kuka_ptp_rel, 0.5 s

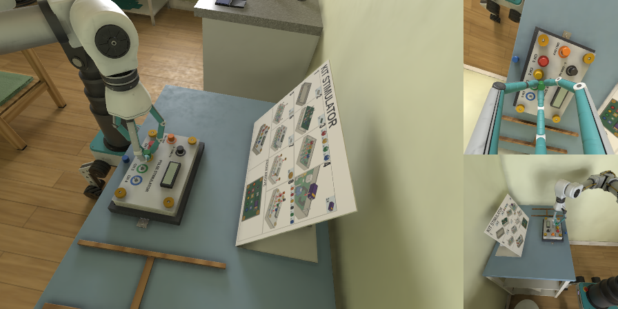R joints 103 92 -94 135 92 -93 55, 397 -419 92, 0 0 -100, 98 -19 0, 12, tips 0 -11 198, 11 7 199, -11 7 199. Torso joints 281. Base. Camera 627 -747 557, -4 62 -78, 98 16 8

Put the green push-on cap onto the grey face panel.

PTP_REL {A1 -0.95, A2 1.43, A3 -0.08, A4 -0.14, A5 -0.85, A6 0.65, A7 -1.80}
GRIP(0.5)
SET_thumb({thumb_x 0.0, thumb_y -1.4, thumb_z 1.1})
